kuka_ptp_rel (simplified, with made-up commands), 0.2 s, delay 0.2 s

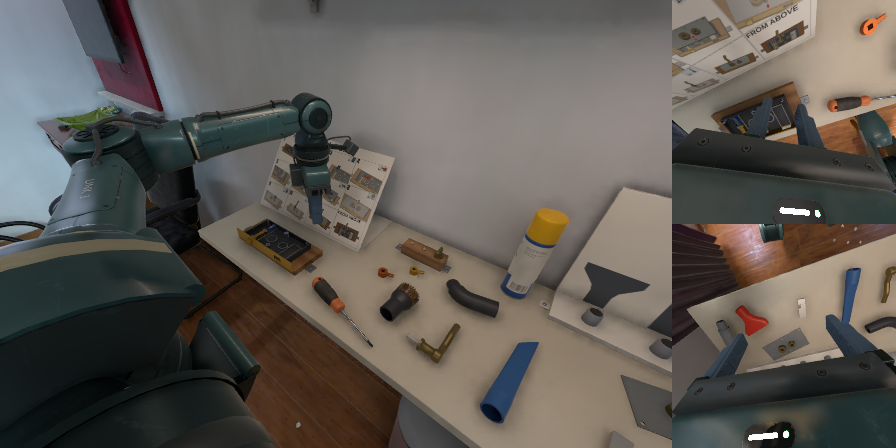R joints 110 42 -89 112 -70 98 -109, 389 -148 207, 0 0 -100, 0 100 0, 110. L joints 99 77 -95 93 92 -94 -15, 432 462 110, 0 0 -100, -52 -85 0, 33. Torso joints 254. Base. Head 45 35. Camera 92 62 453, 58 57 -58, 70 -71 0

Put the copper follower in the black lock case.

L: PTP_REL {A1 0.18, A2 -5.66, A3 -1.71, A4 0.98, A5 0.77, A6 2.23, A7 -3.98}
